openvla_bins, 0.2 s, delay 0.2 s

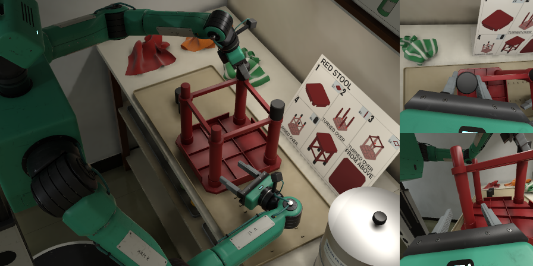R 97 118 1619, -72 -50 48, 69 -53 49, 71. L 142 -202 1748, 42 54 73, 25 70 -67, 41. Base. Camera 1378, 0 -69 -73

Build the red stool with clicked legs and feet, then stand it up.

128 128 128 128 128 128 165 128 127 127 128 128 128 73 128 128 128
